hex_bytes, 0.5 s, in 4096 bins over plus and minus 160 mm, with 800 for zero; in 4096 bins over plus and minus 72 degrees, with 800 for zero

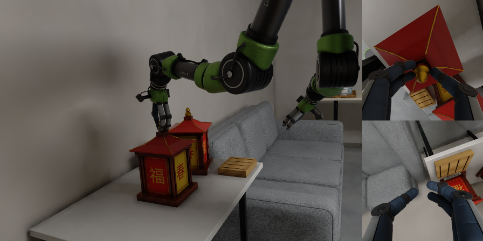R 448 321 1330, -57 76 31, -62 -15 -77, 16, tips 0 -17 145, 12 16 147, -12 16 147. L -92 233 1100, 0 100 0, -46 0 89, 26, tips 0 22 146, 12 -21 146, -12 -21 147. Base. Camera 1299, -2 19 98, 100 8 0

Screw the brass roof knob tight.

800800800800800800E028008008008008008008008008007F97FE7FF80080089CF4D8007D47F980085780280082F7FC800800800
